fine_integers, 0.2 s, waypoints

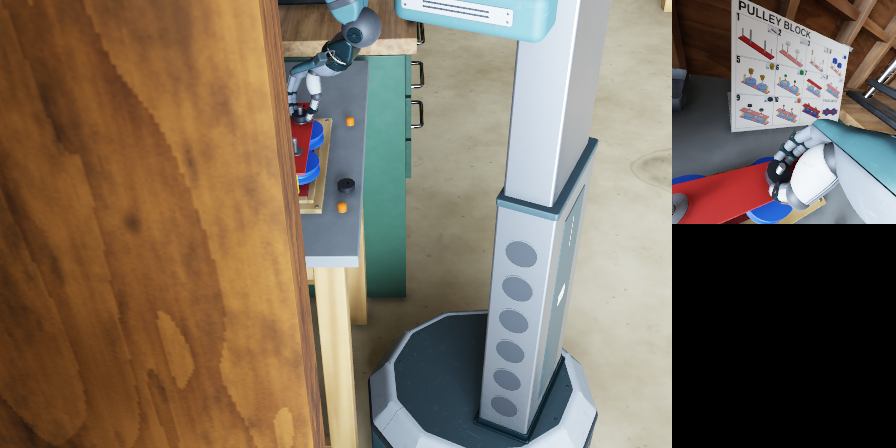R 409 71 951, 7 34 -94, 94 -33 -5, 26, tips 9 27 123, 24 67 125, 6 68 125. Base. Camera -409 1299 1847, 41 -66 -63, -87 -48 -6
40940,7147,95059,-23540,-16462,-3756,2562,947,2685,12302,2367,6694,12478,643,6801,12483,0,0,0

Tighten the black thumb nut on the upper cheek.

41033,7114,95007,-23571,-16424,-3742,1209,1146,2932,12257,2370,6645,12429,638,6652,12435,-1,1,4
